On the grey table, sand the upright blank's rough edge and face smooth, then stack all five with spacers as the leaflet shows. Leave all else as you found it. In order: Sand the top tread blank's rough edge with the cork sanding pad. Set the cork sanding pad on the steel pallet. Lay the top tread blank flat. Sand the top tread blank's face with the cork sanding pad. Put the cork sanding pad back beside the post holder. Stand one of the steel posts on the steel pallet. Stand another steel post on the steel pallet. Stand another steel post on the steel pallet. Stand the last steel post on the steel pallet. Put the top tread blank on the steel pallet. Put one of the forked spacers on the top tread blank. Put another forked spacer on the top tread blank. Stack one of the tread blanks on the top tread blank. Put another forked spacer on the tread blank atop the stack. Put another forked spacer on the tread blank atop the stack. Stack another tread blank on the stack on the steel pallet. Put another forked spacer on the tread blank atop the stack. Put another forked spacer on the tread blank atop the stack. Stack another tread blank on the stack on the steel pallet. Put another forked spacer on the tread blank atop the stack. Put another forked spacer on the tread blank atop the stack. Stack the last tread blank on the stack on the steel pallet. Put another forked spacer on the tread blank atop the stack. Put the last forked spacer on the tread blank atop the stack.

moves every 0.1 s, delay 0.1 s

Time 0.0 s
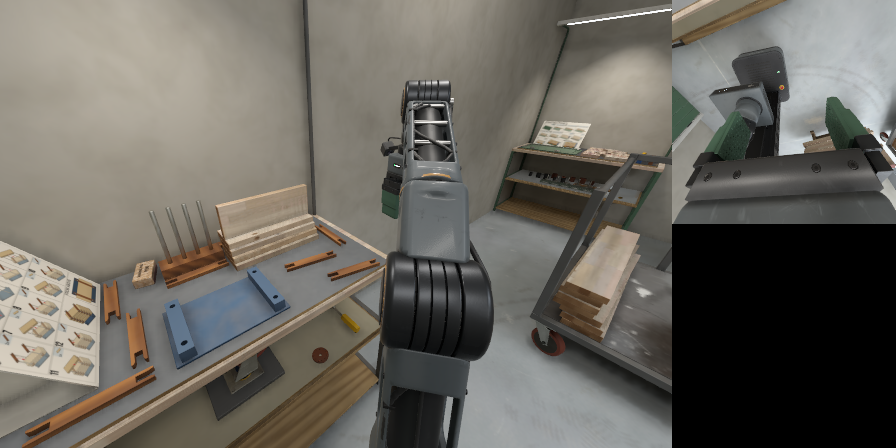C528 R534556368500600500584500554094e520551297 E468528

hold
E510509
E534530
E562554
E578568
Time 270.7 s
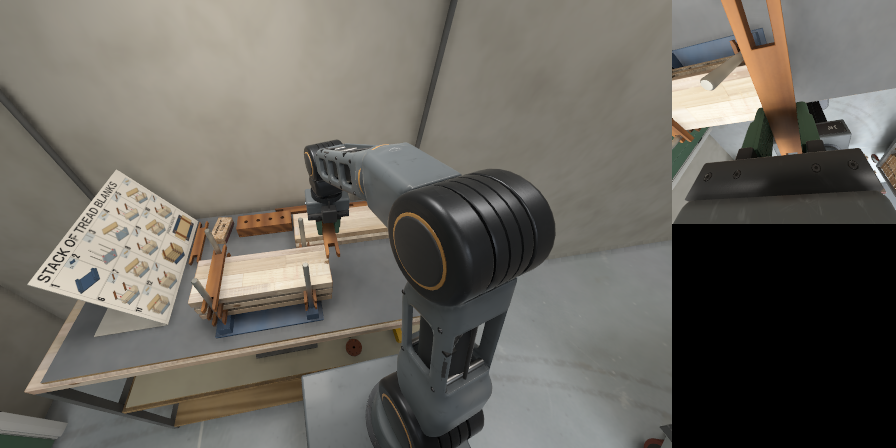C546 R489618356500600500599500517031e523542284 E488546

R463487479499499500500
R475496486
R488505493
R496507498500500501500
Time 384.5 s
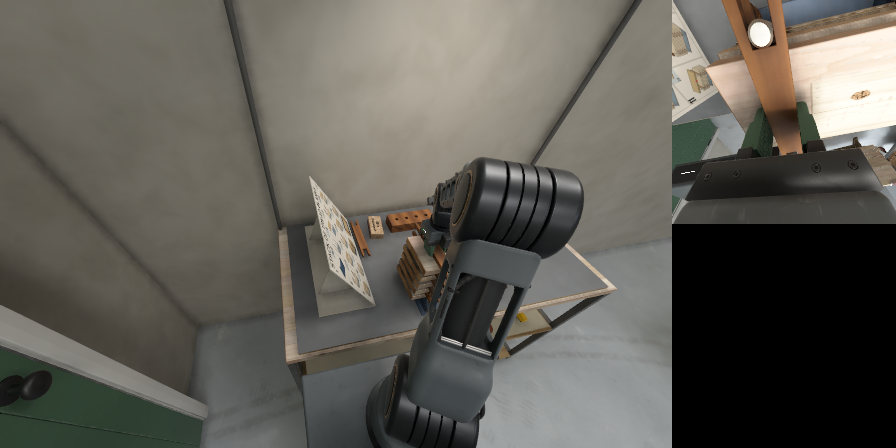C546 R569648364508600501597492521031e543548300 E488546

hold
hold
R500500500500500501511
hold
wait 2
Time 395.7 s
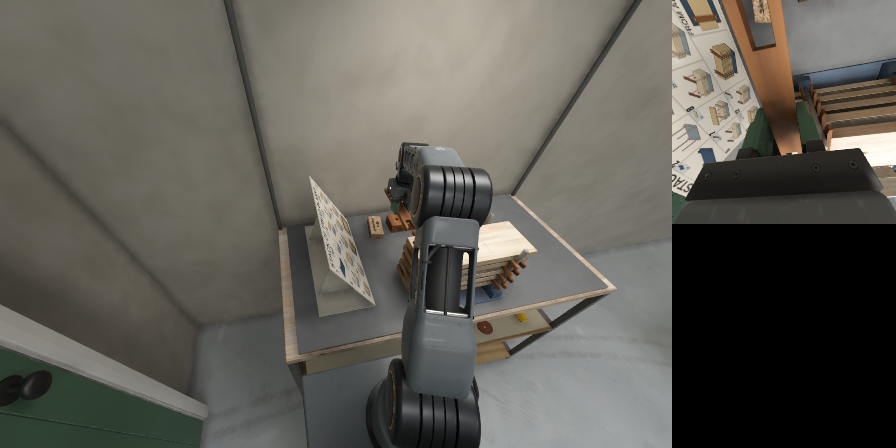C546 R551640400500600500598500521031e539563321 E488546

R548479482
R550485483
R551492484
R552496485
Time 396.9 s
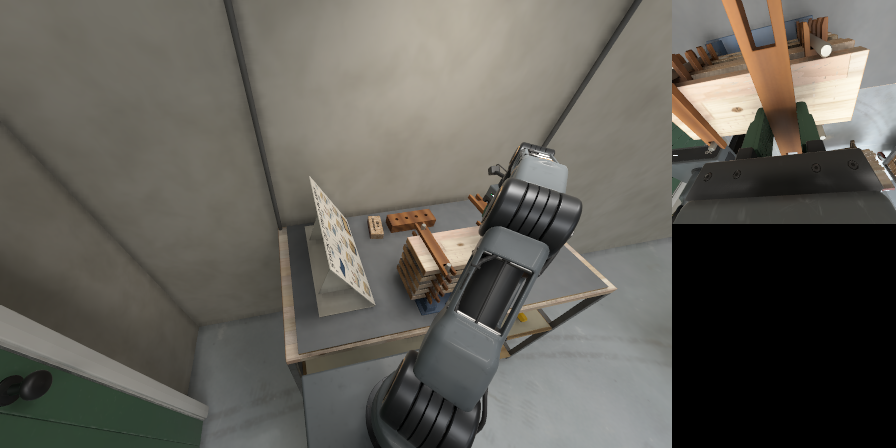C546 R616633380499600499598501520031e567567314 E488546

R525509492
R511511497
R502507500
R500503500
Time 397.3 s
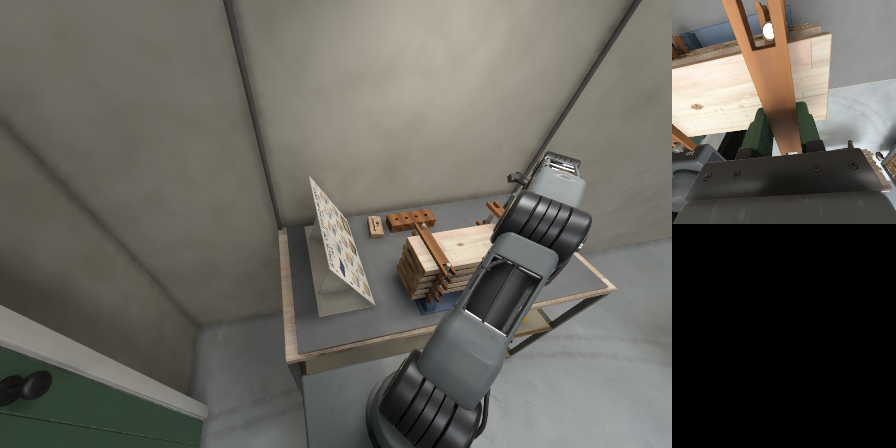C546 R627637377499600499598501520031e573573314 E488546

hold
hold
hold
R500503499
R501507499
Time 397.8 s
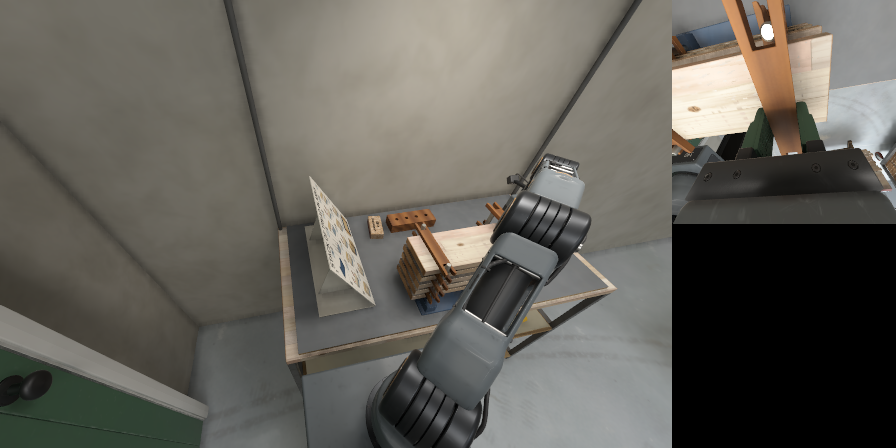C546 R627638377500600499598500520031e573573314 E488546

R501511499500499500500
R501513499
R501515500
R500515501
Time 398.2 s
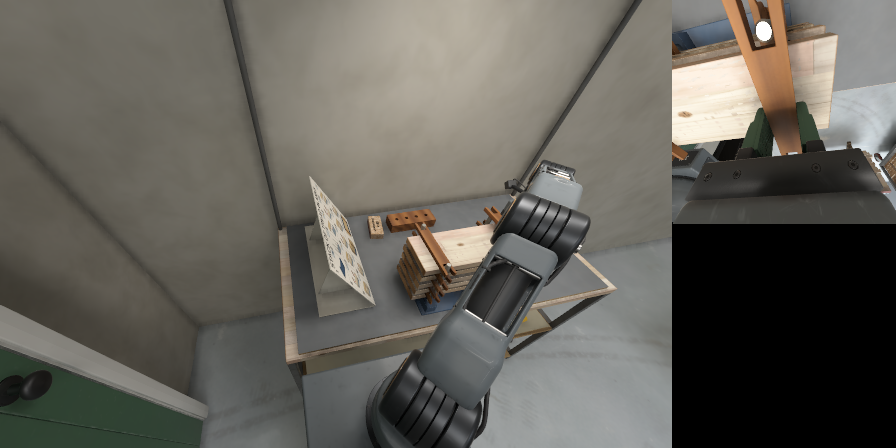C546 R628643376500600499598501521031e574574315 E488546

R500514501
R500511501
R500506500
hold
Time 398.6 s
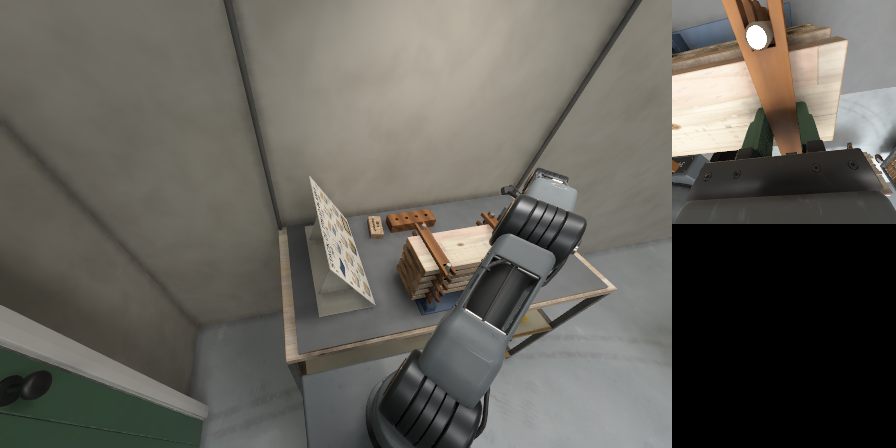C546 R628648377500600499598501521031e575576316 E488546

hold
hold
hold
R500500500500500500511
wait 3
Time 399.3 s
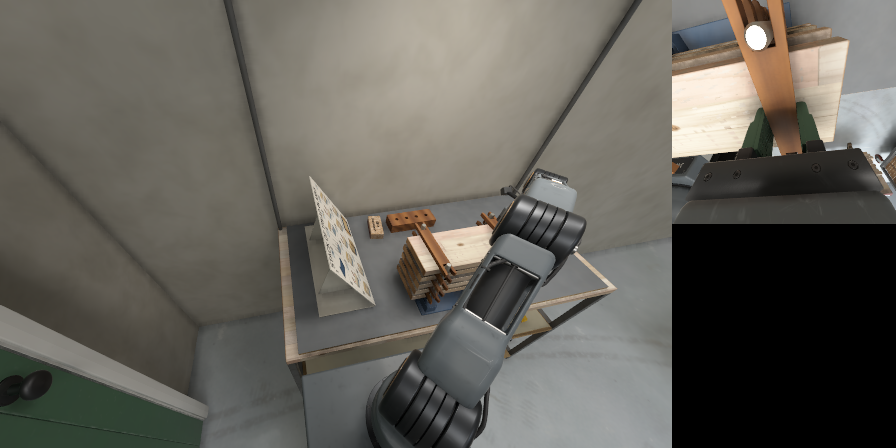C546 R628648377500600499598500521032e575576316 E488546

hold
hold
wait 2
R500491500
R500481500
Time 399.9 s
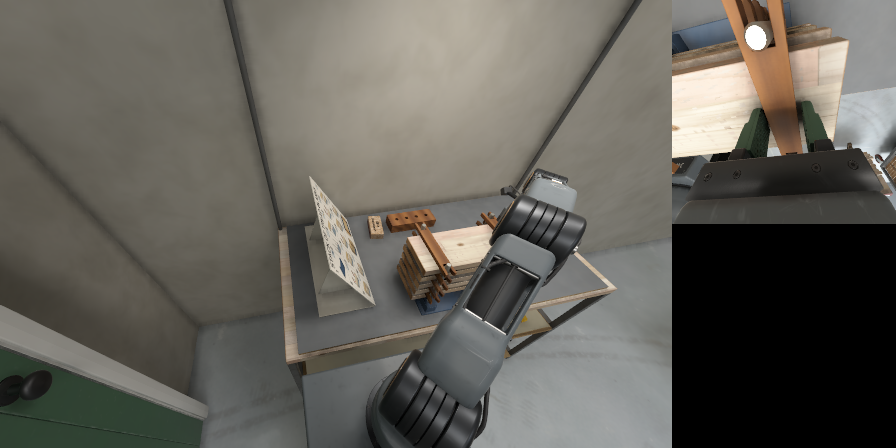C546 R628648377500600499598501521042e575576316 E488546

R501471497
R502466491500500500540
R504468480500500500540
R506473469500500500540
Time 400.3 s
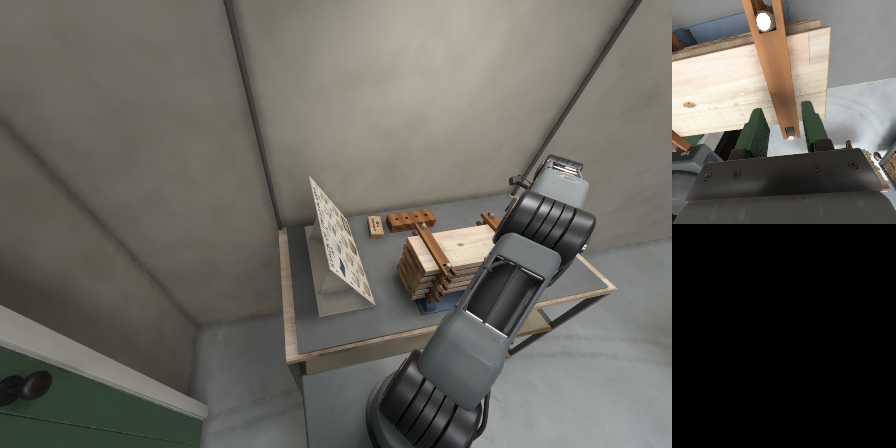C546 R629636374500600500598500521042e573572313 E488546

R508475463500500500540
R508476462500500500540
R507478465500500500535
R506480469
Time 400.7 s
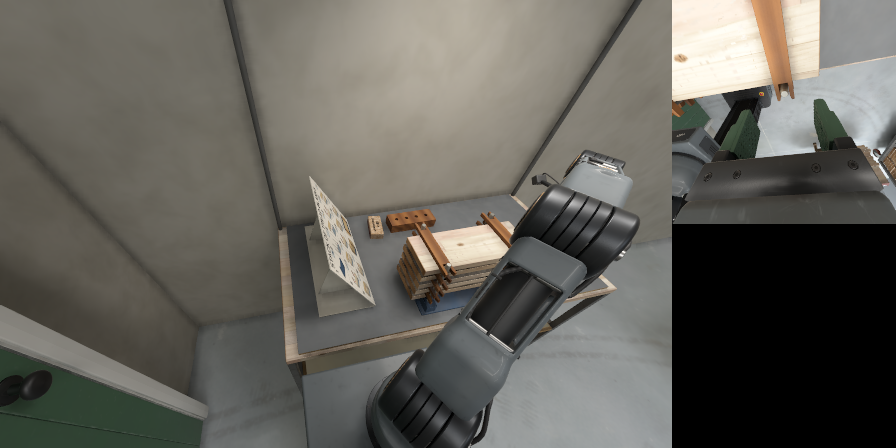C546 R632625359500600500598500521072e571562304 E488546

R505485477
R503490485
R501496493
hold
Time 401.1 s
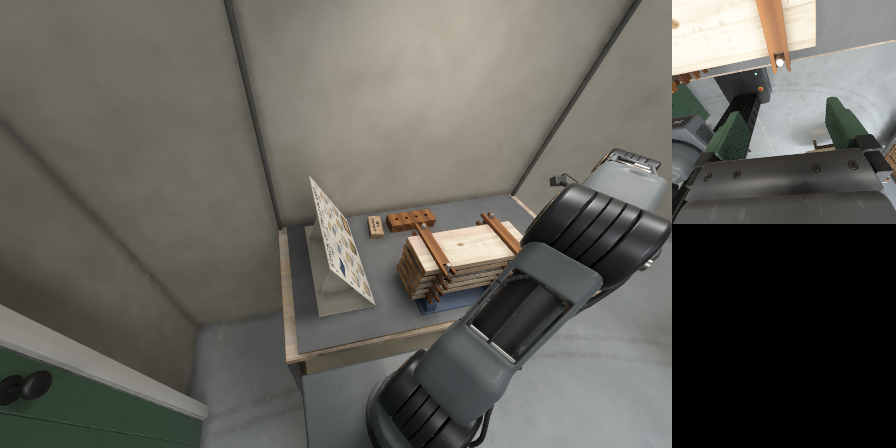C546 R633620350500600500598500521094e569557297 E488546

hold
hold
hold
hold
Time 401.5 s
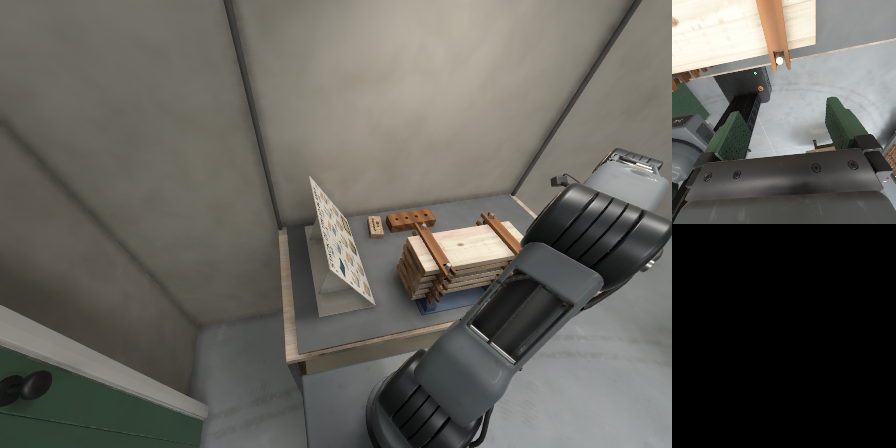C546 R633620350500600500598500521094e569557297 E488546

hold
hold
hold
hold
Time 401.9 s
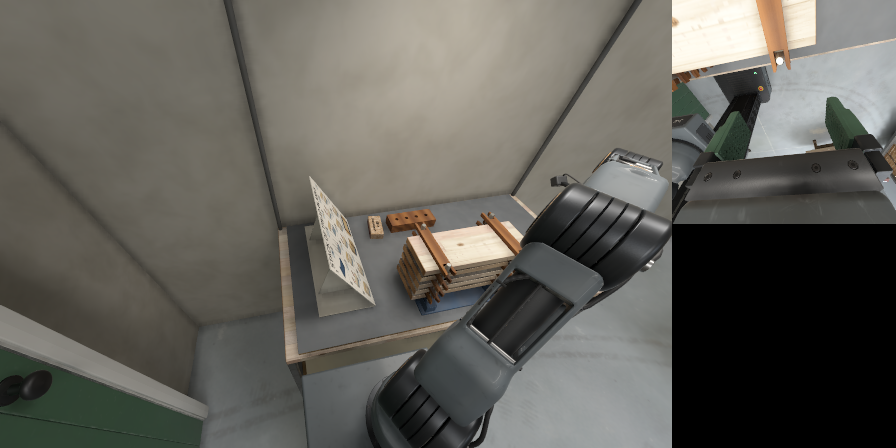C546 R633620350500600500598500521094e569557297 E488546

done
